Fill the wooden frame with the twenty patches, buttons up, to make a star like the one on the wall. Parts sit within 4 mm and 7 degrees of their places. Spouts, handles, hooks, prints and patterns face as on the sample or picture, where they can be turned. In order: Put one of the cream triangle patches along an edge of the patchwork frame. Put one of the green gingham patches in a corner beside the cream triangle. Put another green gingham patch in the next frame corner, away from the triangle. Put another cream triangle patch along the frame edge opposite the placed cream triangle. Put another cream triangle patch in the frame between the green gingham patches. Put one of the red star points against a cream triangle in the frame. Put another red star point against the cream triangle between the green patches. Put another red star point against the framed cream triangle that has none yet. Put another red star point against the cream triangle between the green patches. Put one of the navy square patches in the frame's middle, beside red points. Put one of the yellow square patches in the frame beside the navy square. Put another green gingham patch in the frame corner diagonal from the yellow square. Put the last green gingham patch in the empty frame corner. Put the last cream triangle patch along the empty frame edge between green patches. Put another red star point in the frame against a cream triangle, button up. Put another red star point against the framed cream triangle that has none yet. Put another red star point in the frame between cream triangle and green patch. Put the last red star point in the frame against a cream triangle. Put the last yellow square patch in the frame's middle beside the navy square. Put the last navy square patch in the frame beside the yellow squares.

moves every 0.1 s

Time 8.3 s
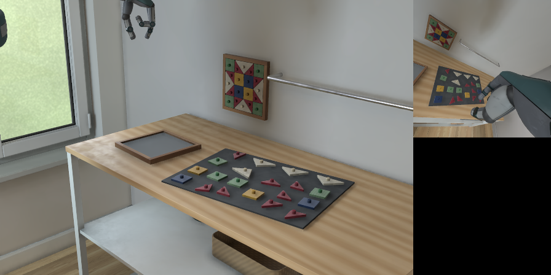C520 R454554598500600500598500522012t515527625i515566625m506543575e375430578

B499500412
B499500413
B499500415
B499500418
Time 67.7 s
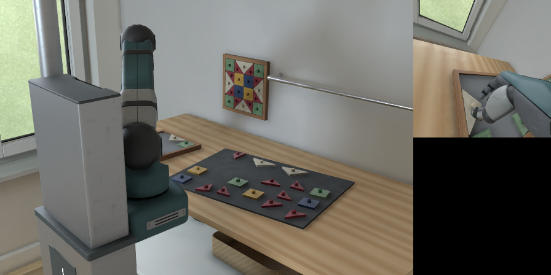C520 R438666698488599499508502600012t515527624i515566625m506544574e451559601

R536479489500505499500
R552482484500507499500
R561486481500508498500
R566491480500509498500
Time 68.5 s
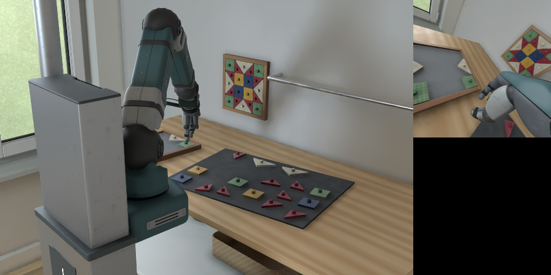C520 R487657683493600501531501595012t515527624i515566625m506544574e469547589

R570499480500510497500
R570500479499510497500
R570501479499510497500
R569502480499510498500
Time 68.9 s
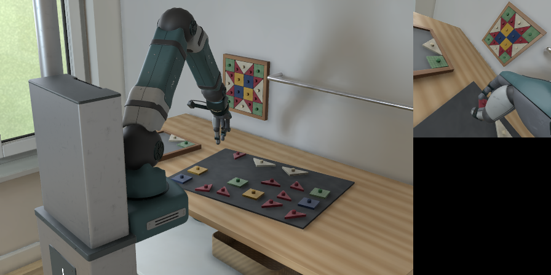C520 R515657675497600501545500589012t515527624i515566625m506544574e479547586

R568503480499509498500
R564505480499509498500
R557506482499508498500
R545507486500506498500
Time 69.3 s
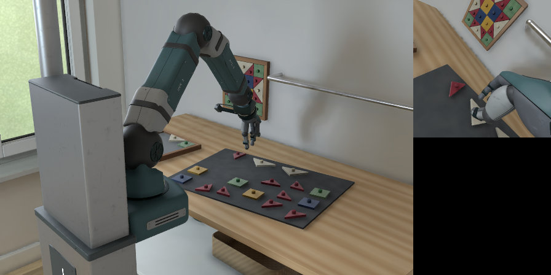C520 R539659667499600500555500583012t515527624i515566625m506544574e489550584

R533507490500504498500
R521508493500502499500
R513507495500502500500
R507505497500501500500
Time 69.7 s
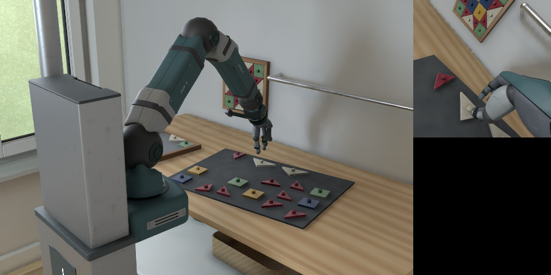C520 R547662665500600500559500581012t515527624i515566625m506544574e494553584

hold
R500500500
hold
hold
R500508500
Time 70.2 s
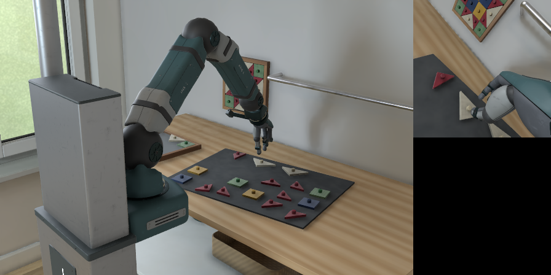C520 R547663665500600500558500581012t515527624i515566625m506544574e494553584

R501516500
R501519500
R501517500t500505500i500496500
R500513500
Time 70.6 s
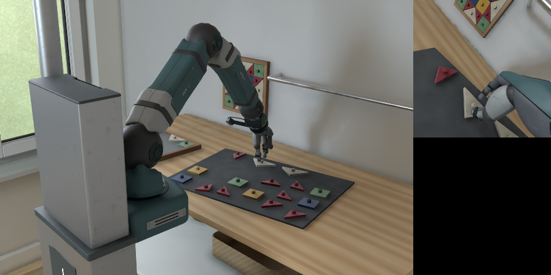C520 R547670665500600500558500581009t515530624i515564625m506544574e496557587

R500510500i500496500
R500505500t499504500i500496500
R500502499i500496500
Rt500504500i501495500
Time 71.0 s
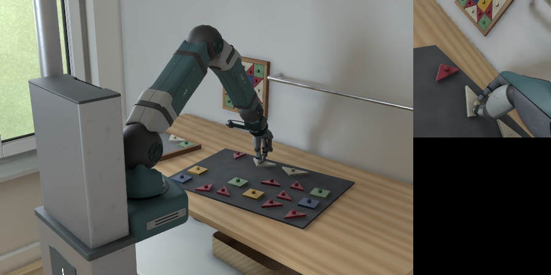C520 R547672665500600500558500581003t515534624i516560625m506544574e496558588

Rt500504500i500495500
Rt501500500i500498500
Rt501504499i501496499m500500499
Rm500500497
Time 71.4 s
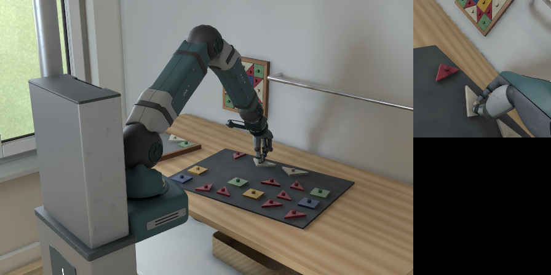C520 R547672665500600500558500581001t515535625i516558626m506544574e496558588

Rt500506499i501495499
R500500500m500500497
R500494500m500500497
R500486500500501501500
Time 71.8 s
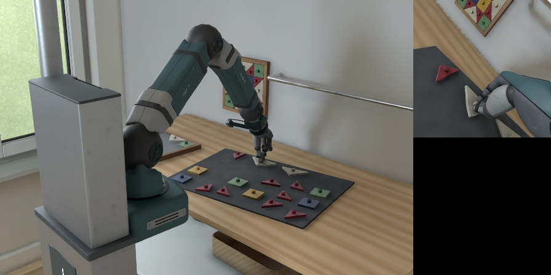C520 R547670665500600500558500581000t516537625i516556626m507544570e496558587

R500479498500506505500t500505499i501495499m500500498
R500476496499513511500
R501480495499521517500
R501485495498528521500
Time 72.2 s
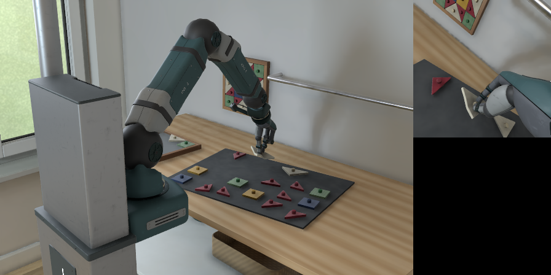C520 R547662663482598501574512566000t515537625i517556626m507544568e495554584

R500490494497531522500
R500493493496532521500
R500496493495532519500
R499497493494533518500
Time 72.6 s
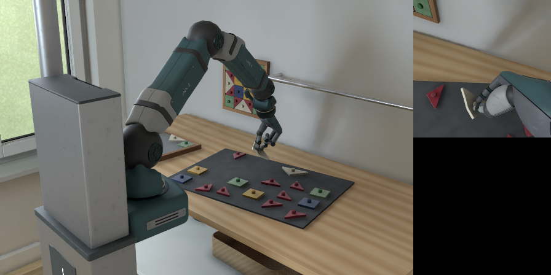C520 R545659661457590510588540526000t515537625i517556626m507544568e497555584

R498498493493533517500
R498499493492534515500
R498500493491534513500
R497500493490534512500
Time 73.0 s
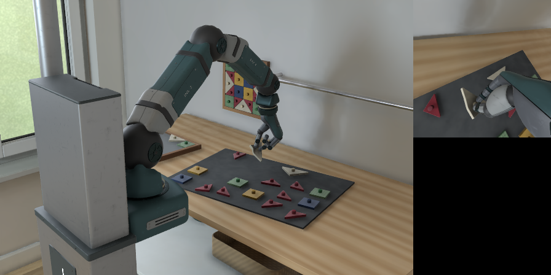C520 R544658659447581525579558478000t515537625i517556626m507544568e499558586

R496501493489533511500
R495502493487533509500
R494503494486533508500
R494504494485532506500
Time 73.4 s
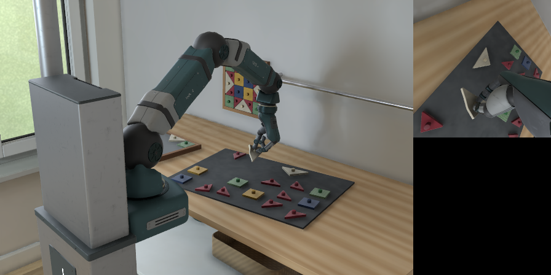C520 R542659656452580534550558436000t515537625i517556626m507544568e500563589

R494505495485530504500
R495506496486526503500
R496509497488520501500
R497512498492514501500
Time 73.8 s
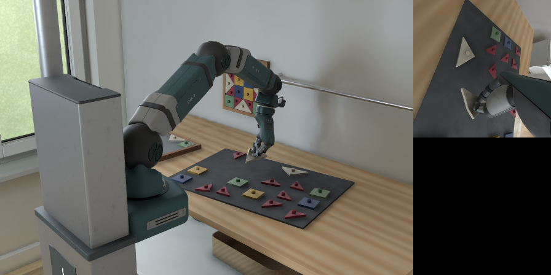C520 R540662655461585534522545413000t515537625i517556626m507544568e502570593

R498514498495507500500
R500514499
R500512500500500500500t502504498i500496498
R500509500
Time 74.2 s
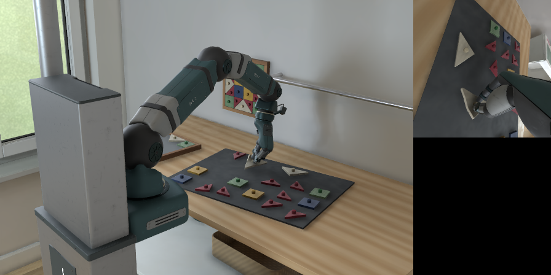C520 R540667654462586534518543412000t515537624i516555626m507544568e503574595

hold
hold
R500500500
hold
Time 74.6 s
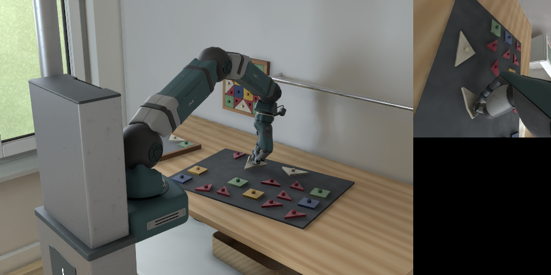C520 R540668654462586534519543412000t516537624i516555625m507544568e503574595

Rt500503499i500498499
Rt500501500i500499500
Rt500499500i500501500
Rt500497500i500503500
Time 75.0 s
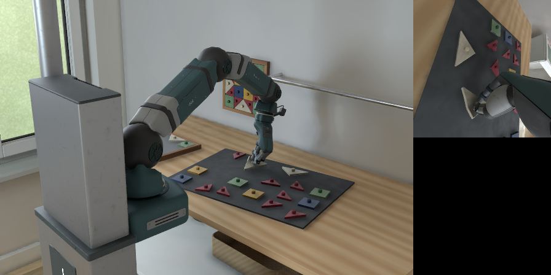C520 R540668654462586534519543412000t515536624i516556625m507544568e503574595

Rt500495500i499505500
Rt500490500i499511500m500500502
Rt500493500i499508500
Rm500500502
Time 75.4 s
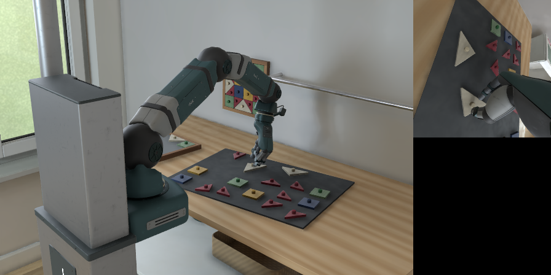C520 R540668654462586534519543412012t515528624i515565625m507544570e503574595

Rm500500502
Rm500500502
Rm500500502
Rm500500502
hold
Rm499500502
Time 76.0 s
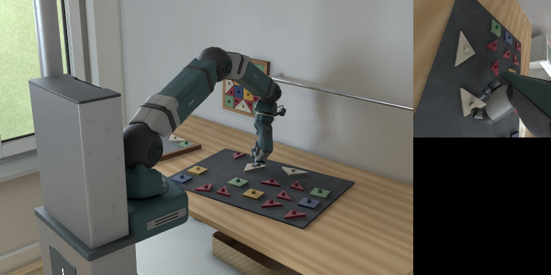C520 R540668654462586534519543412013t515527624i515566625m506544574e503574595

hold
R500499500m500500501
R500492500
R500486500501498500500
R501487500506490500500
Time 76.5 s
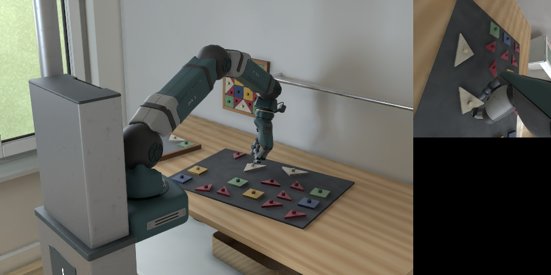C520 R540665654461586534521544413013t515527624i515566625m506544574e502572595

R501494500512480499500
R501498500515472498500
R501499501516468496500
R501499501516466494500
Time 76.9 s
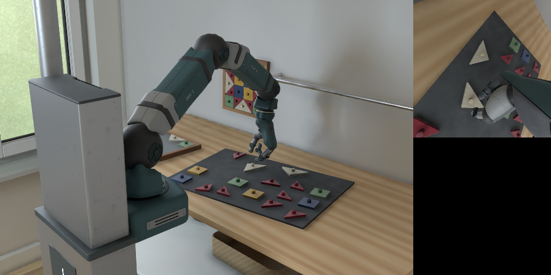C520 R540664655450580533554559439013t515527624i515566625m507544574e500564590

R500499502515464492500
R500499502514464490500
R500499503512464489500
R499498503511464487500
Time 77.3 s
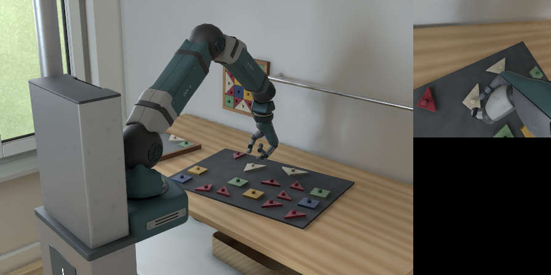C520 R540663655447582521582556487013t515527624i515566625m507544574e498557586

R498498503510464485500
R497498503509464483500
R497498503507464482500
R496498503506464481500
